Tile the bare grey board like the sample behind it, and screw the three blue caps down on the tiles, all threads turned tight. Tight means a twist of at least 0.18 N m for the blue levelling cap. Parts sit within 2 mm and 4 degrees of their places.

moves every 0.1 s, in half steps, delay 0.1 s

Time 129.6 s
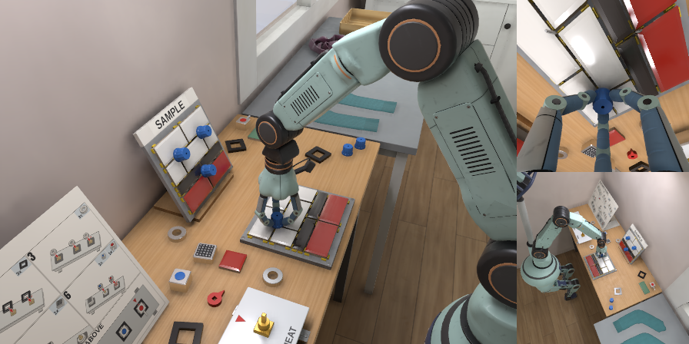C537 R510672430500600500496500400023t500481646i518509646m483510646e556548388

R500500500500618497500
R500500500499616499500i480491489
R499498501500616500500i480492489
R500498500500616500500
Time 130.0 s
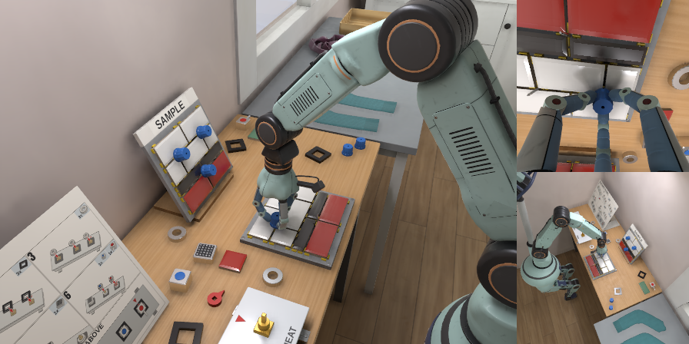C537 R510672430500600500420500440023t500481645i518509646m484511646e556548388

R500500500500614500500
R499500501500616500500
R499498501501618499500
R500498500500616497500
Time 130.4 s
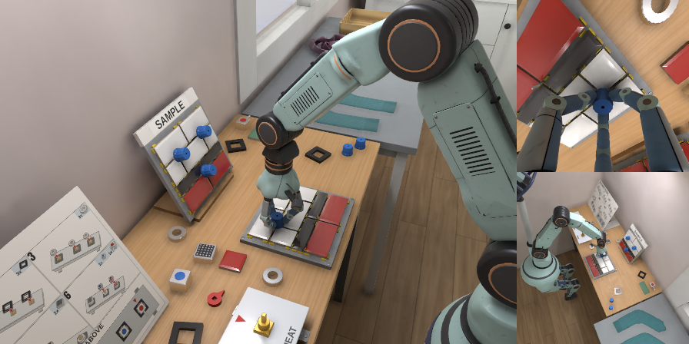C537 R510672430500600500403500523023t500481646i518509646m484510646e556548388

R501500501499616499500
R501500501500616500500
R501498501500618500500i479493489m518487489
R501498501500616500500
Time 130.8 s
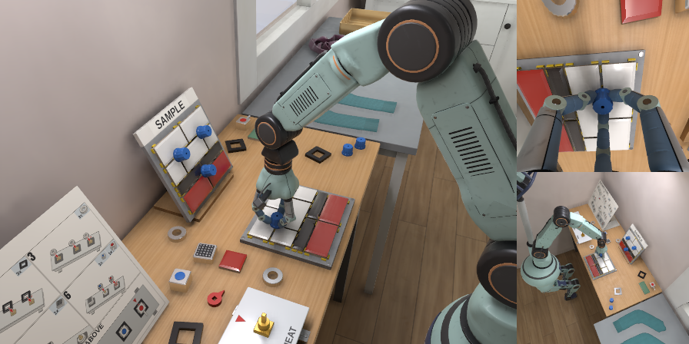C537 R509672430500600500455500590023t500481646i518509646m484510646e556548388

R501500501501618499500
R500500500501618499500
R501498499500616500500
R503498500500616500500
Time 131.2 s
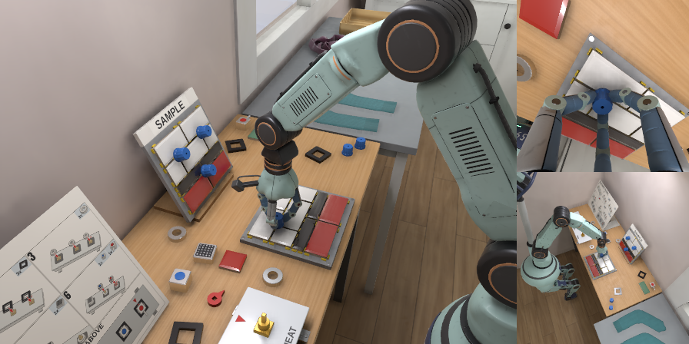C537 R509672431500600500541500591023t500481646i517509646m483510646e556548388

R501500499500616500500
R501500499499616499500
R500498500499616499500
R500500500501614499500
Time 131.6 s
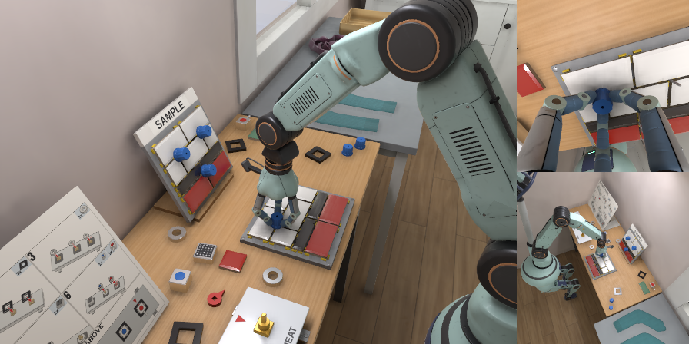C537 R510672431500600500596500527023t500481646i517509646m483510646e556548388

R501500499501592499500
R501498499500568500500
R500498500500536500500
hold
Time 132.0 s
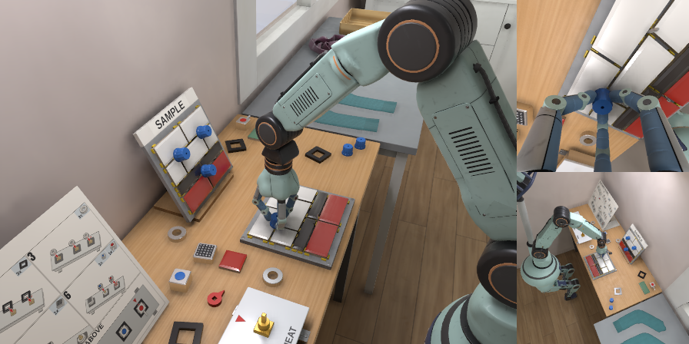C537 R510672431500600500591500459023t500481646i517509645m483509646e556548388

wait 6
Rt500507497i490496496m510494495
Rt500499500i499500500m501500500
Rt500498500i502501500m498501500
Rt500496500i503502500m497502500
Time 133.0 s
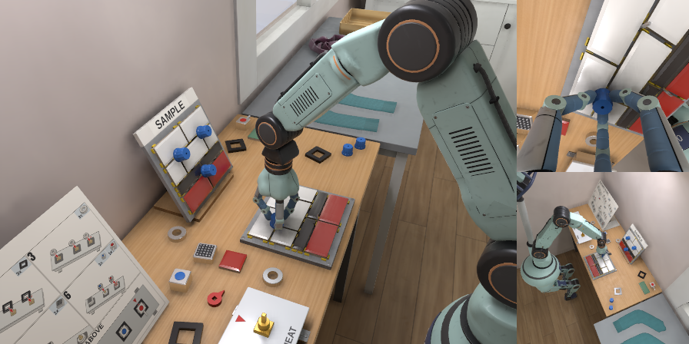C537 R510672431500600500589500455024t500480646i517510646m482510646e556548388

R500498500t500493500i506504500m494504500
Rt500493500i507504500m494504500
Ri505503500
Rm498501500
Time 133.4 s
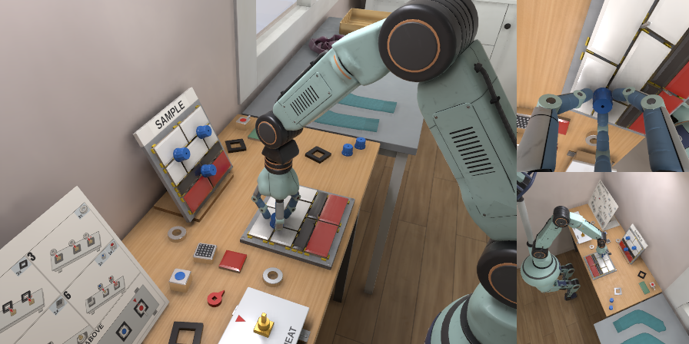C537 R510671431500600500589500455037t500473646i523513646m477513647e556548388

R500500500500488500500t500499501
R500500500500464500500
R500500500500434500500
R500500500500406500500
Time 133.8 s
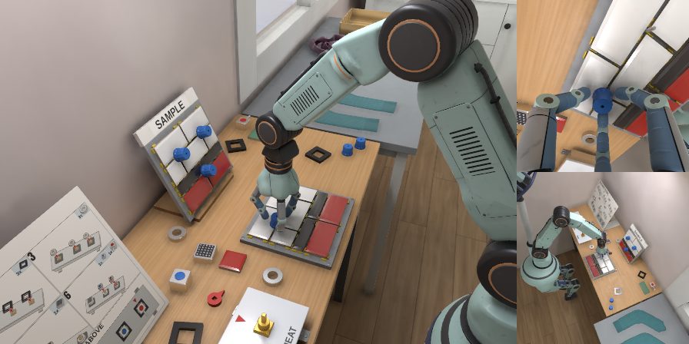C537 R510671431500600500594500466042t500471647i525514646m475514647e556548388

R500500500499390501500
R500500500499386501500
R500500500500384500500
R500500500500384500500
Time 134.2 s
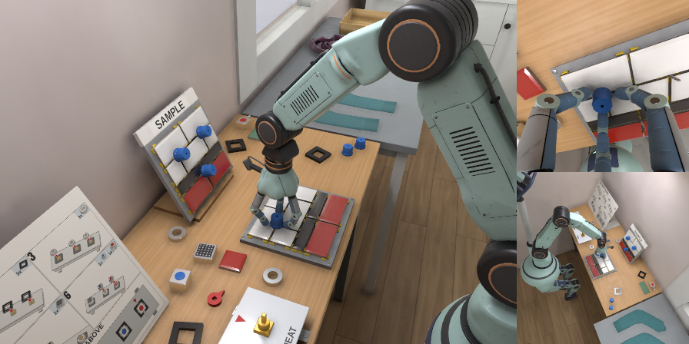C537 R510671431500600500591500542042t500471647i525514646m475514647e556548388

R500500500499384501500
R500500500499382501500
R500500500500382503500
R500500500501382501500
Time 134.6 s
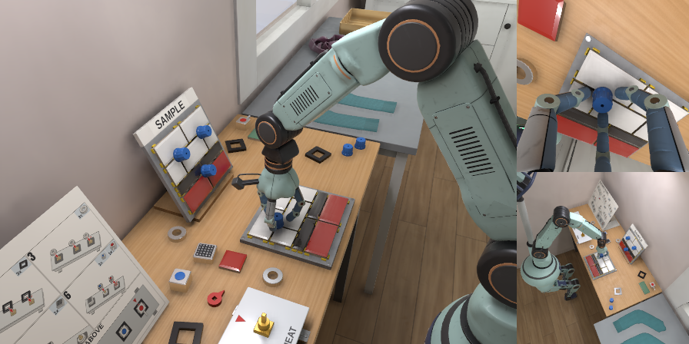C537 R510671431500600500526500597042t500471647i525514646m475514647e556548388

R500500500500386500500
R500500500500384500500
R500500500500384500500
R500500500500384500500
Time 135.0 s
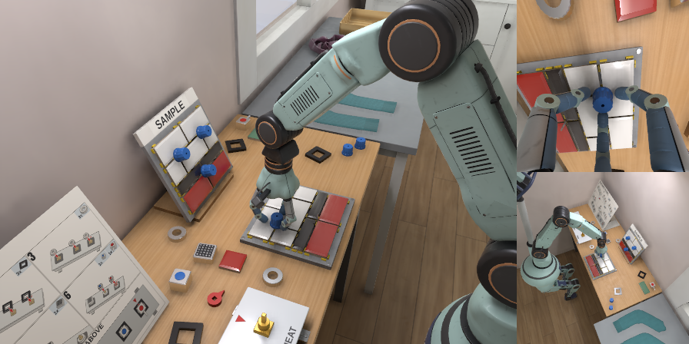C537 R510672431500600500441500581042t500471647i525514646m475514647e556548388

R500500500500384500500
R500500500500386500500
R500500500500384500500
R500500500499382501500
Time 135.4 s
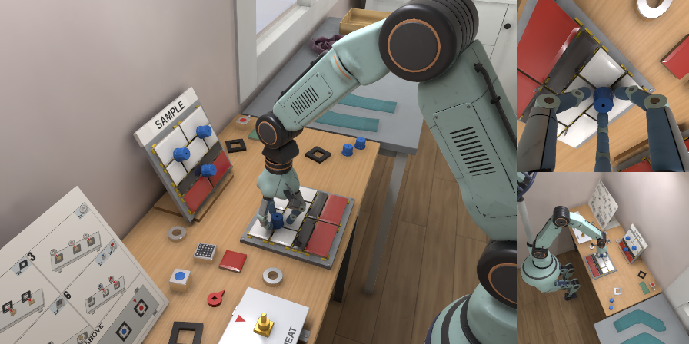C537 R510671431500600500400500507042t500471647i525514646m475514647e556548388

R500500500499384501500
R500500500500382500500
R500500500500382500500
R500500500500384500500
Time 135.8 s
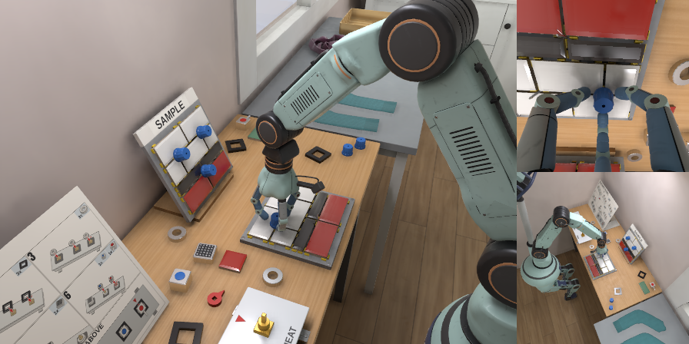C537 R510671431500600500431500427042t500471647i525514646m475514647e556548388

R500500500501384501500
R500500500500386503500
R500500500499396501500t500506500i497498501m504498500
R500500500500420500500
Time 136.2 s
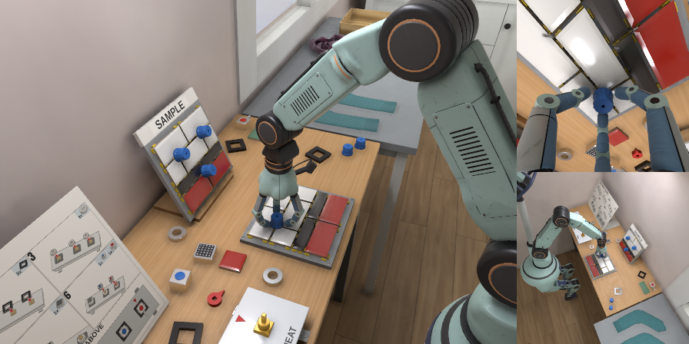C537 R510671431500600500512500401042t500471647i525514646m475514647e556548388

R500500500500448500500t500506500i496498500m504498500
R500500500500478500500t500506500i495497500m504497500
Rt500505500i495497500m504497500
Rt500506500i495497500m504497500
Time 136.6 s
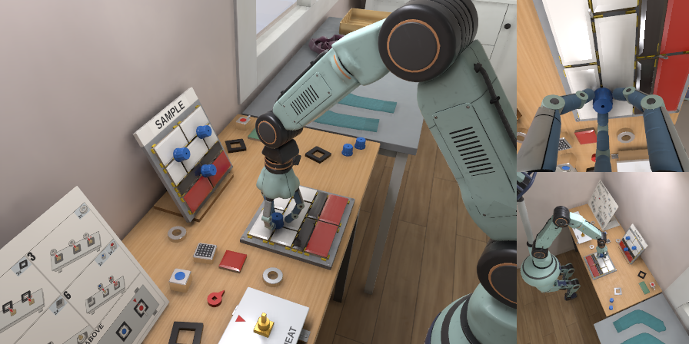C537 R510671431500600500551500414032t500478647i521512647m479512647e556548388

R501500499500514500500t500500499i495497500m505498500
R501500499500536500500i495497500m500500499
R500502500500566500500t500508496i492496496m508495496
R500502500501596499500t500516494i485494492m514491492
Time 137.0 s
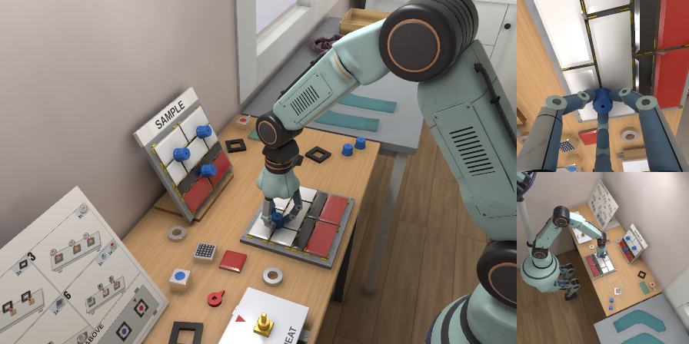C537 R510671431500600500540500408026t500478647i518509648m482511647e556548388

R499500499501610499500t500518493i481492489m519487490
R499500499500614500500t500517493i479491488m520486488
R499500499500616500500
R497500500500618500500i479492488m519485488
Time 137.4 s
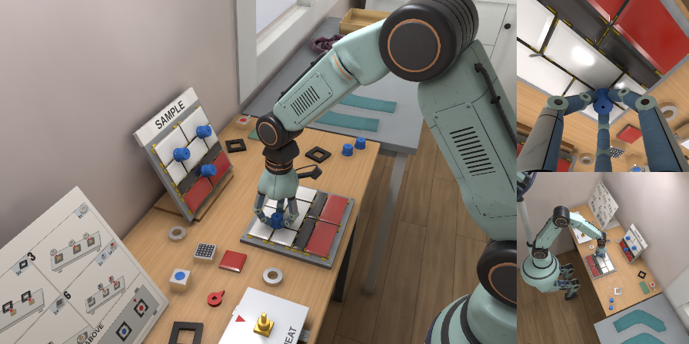C537 R510672431500600500464500407022t500482646i517508647m483511646e556548388

R497500500500618500500t500516492
R499500501500616500500
R499500501499616499500
R499500501499618499500
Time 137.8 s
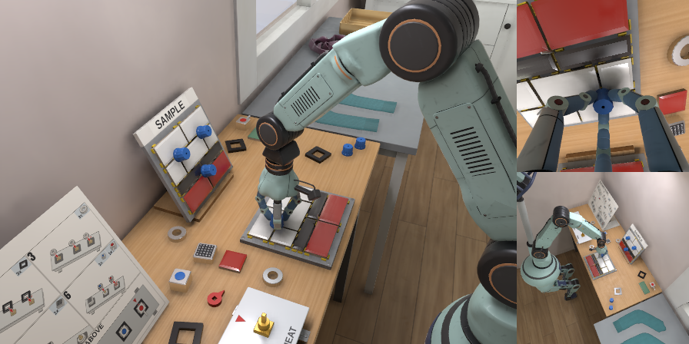C537 R510672430500600500405500469022t500482646i517508646m483511646e556548388

R497500503500616500500i478493487m518484488
R497500503500616500500
R500500503500616500500
R500500503501616499500
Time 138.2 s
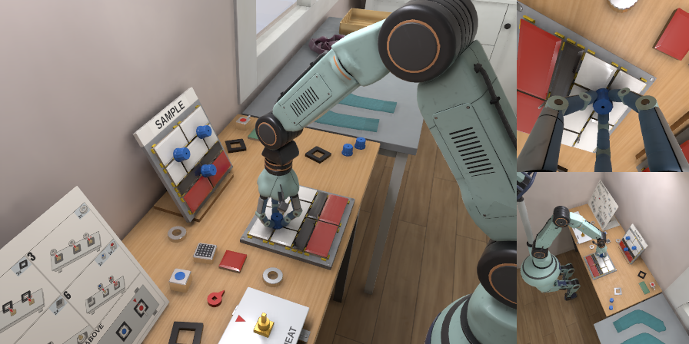C537 R510672430500600500415500553022t500482646i516508646m483511646e556548388

R501500504501618499500
R501500504500616500500i478494488
R503500503500618500500
R503500503500616500500
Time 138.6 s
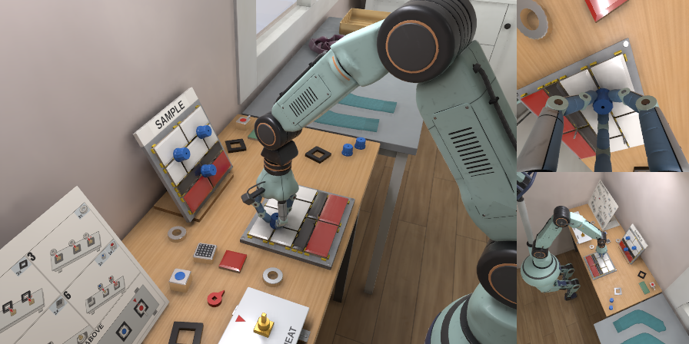C537 R509672430500600500487500599022t500482646i516508646m483511646e556548388

R503500503501616499500
R504500501501616499500
R504500501500616500500
R504500501500616500500i478494488m518484488
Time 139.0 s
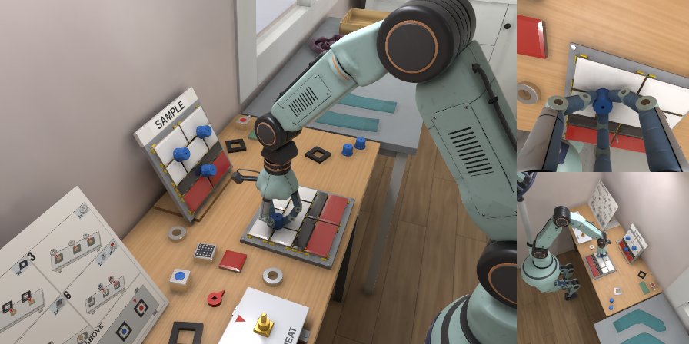C537 R509672431500600500568500573022t500482646i516508646m482510646e555548388

R504500499500616497500
R504500499500616497500
R503500497500602500500
R503500497500580500500
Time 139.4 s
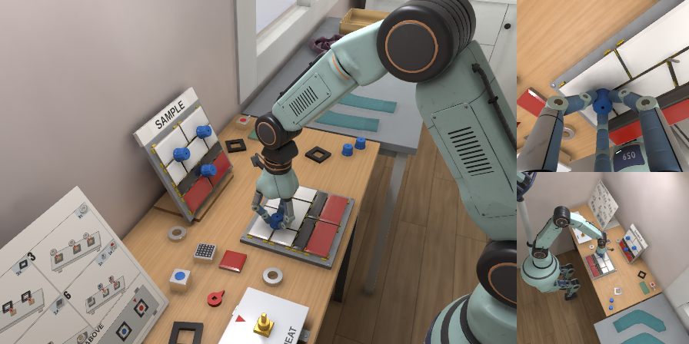C537 R509672431500600500600500494022t500482646i516509646m482510646e556548389

R503500497500552497500
R500500497500522497500
hold
R501498496500500500500
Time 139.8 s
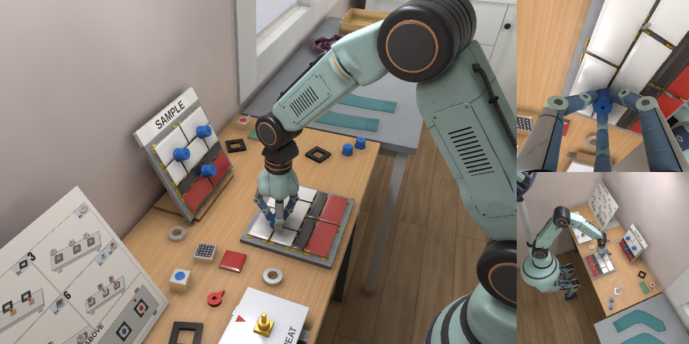C537 R510672431500600500589500454022t500482646i515509646m481510646e556548388

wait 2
R500500497t500508497i489497495m510492495
Rt500499500i499500500m501500500
Rt500498500i502501500m498501500
Rt500496500i503502500m497502500
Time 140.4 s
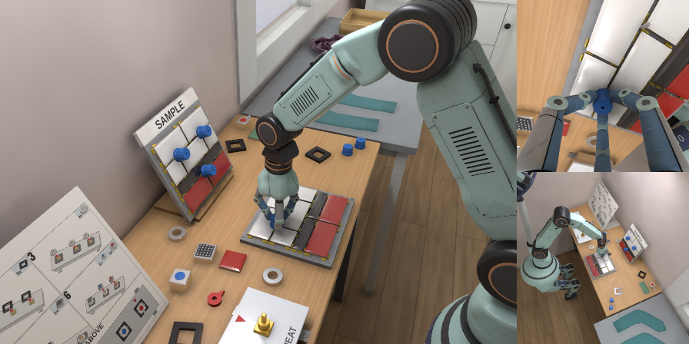C537 R510672431500600500589500454025t500481647i517509647m481511647e556548388

R500500497t500491500i508505500m492504500
Rt500490500i508506500m493504500
Rt500493500i506504500m497502500
Rt500498500
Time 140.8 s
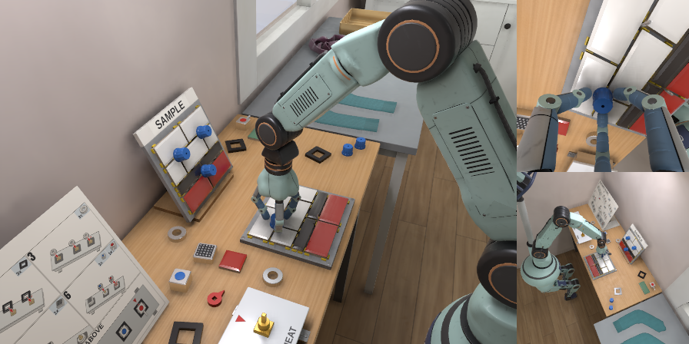C537 R510672430500600500589500454042t500471647i524514647m474514647e556548388

R500500500500488500500
R500500500500466500500t500501500i500499500
R500500500500440500500
R500500500499414501500
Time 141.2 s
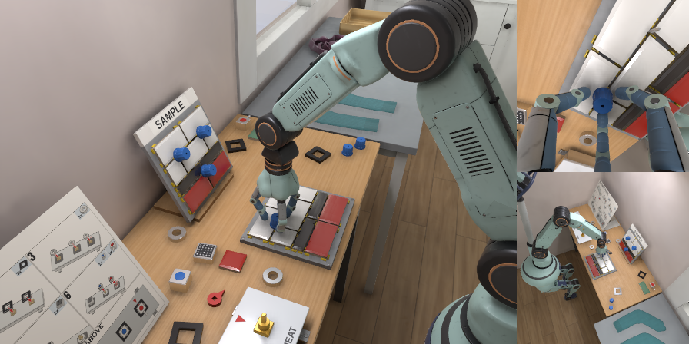C537 R510672431500600500596500471043t500471647i525515646m475514647e556548388

R500500500499398501500
R500500500500394500500
R500500500500396500500
R500500500499394501500
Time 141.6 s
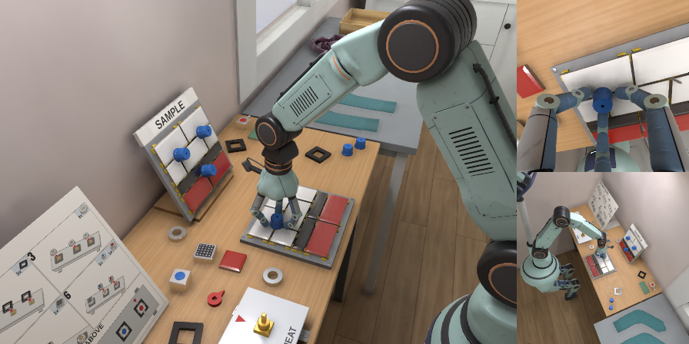C537 R510672430500600500590500544042t500471647i525514646m475514647e556548388

R501500501500394503500
R500500500501394501500
R500500500500394500500
R500500500500394500500
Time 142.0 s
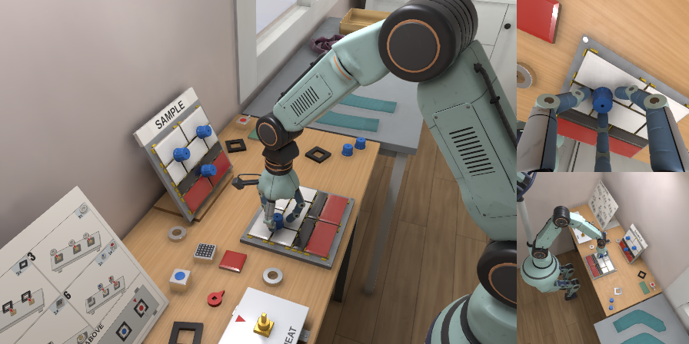C537 R510672430500600500531500595042t500471647i525514646m475514647e556548388

R500500500500394500500
R500500500500392500500
R500500500499394501500
R500500500499394501500
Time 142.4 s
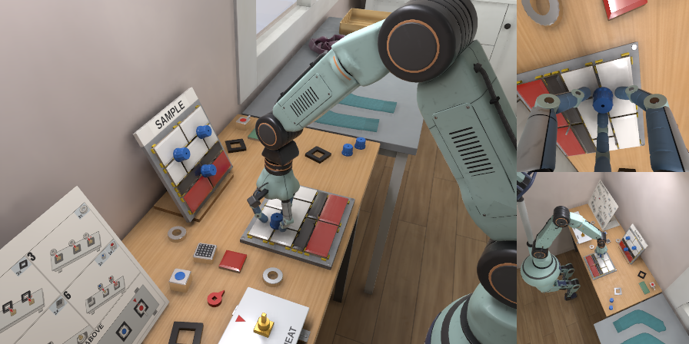C537 R510672431500600500452500588042t500471647i525514646m475514647e556548388

R500500500500394500500
R500500500500394500500
R500500500500392500500
R500500500500394500500
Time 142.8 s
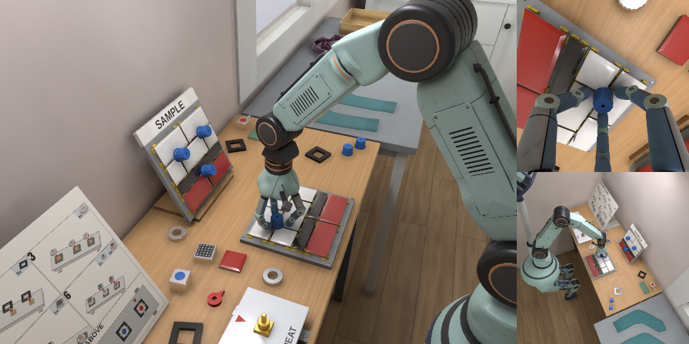C537 R510672431500600500404500527042t500471647i525514646m475514647e556548388

R500500500500394500500
R500500500500392500500
R500500500499406501500t500505500i496498500m504498500
R500500500499428501500
